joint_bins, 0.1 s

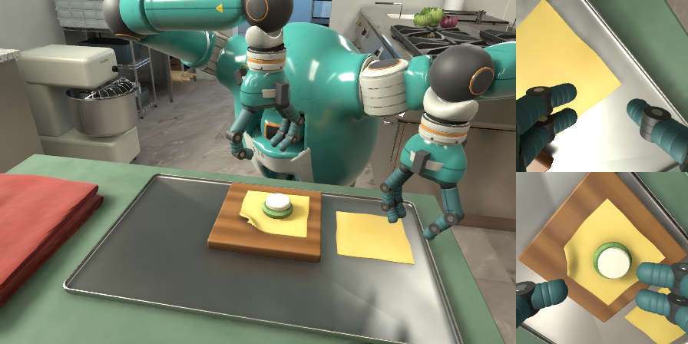R joints 140 27 -73 90 113 -94 -65, 383 116 141, -1 1 -100, -94 34 1, 50, tips 0 -34 131, 12 33 132, -12 33 132. L joints 110 120 -70 132 -68 88 108, 342 372 77, 1 -1 -100, 36 93 -1, 40, tips 0 29 145, 12 -28 146, -12 -28 147. Torso joints 367. Camera 865 404 427, -73 -46 -50, -54 84 2

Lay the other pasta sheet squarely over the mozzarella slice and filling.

124 140 131 136 128 125 125 100 128 128 128 128 128 128 128 128 128 123 128 124 129 123 121 127 81 128 128 128 128 128 128 128 128 128 128
